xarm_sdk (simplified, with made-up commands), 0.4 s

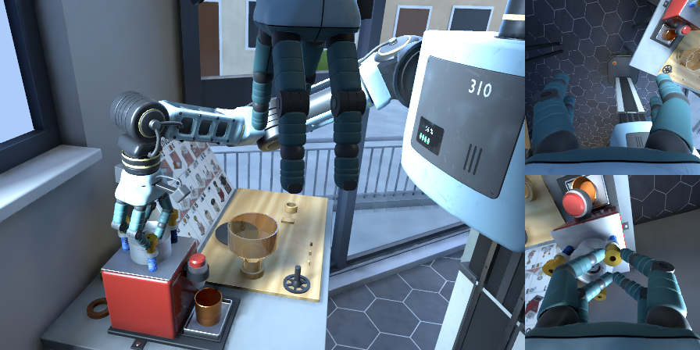R 562 -157 224, 8 -6 -100, 57 82 -1, 17, tips 19 -16 131, 19 17 130, -19 6 127, -19 -6 128. L 381 154 506, 0 0 -100, 0 -100 0, 112, tips 19 66 131, 19 -66 131, -19 -66 131, -19 66 131. Base. Camera 460 435 605, -17 -89 -42, -98 17 3
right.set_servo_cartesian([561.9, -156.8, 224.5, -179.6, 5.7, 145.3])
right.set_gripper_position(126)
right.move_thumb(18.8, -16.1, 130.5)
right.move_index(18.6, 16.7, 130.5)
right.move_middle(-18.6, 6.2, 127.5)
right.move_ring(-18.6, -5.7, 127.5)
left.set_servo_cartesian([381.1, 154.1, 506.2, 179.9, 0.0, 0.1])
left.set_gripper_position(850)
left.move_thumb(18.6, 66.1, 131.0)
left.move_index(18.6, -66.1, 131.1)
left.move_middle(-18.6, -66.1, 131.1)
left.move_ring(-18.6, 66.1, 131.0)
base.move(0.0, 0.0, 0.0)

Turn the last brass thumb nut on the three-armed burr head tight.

right.set_servo_cartesian([566.5, -160.2, 223.4, -179.7, 6.0, 145.1])
right.set_gripper_position(184)
right.move_thumb(18.9, -20.4, 130.7)
right.move_index(18.6, 21.5, 130.6)
right.move_middle(-18.6, 10.8, 127.5)
right.move_ring(-18.6, -10.2, 127.7)
left.set_servo_cartesian([383.2, 152.9, 505.8, 179.9, 0.0, 0.1])
base.move(0.1, 0.0, 0.0)
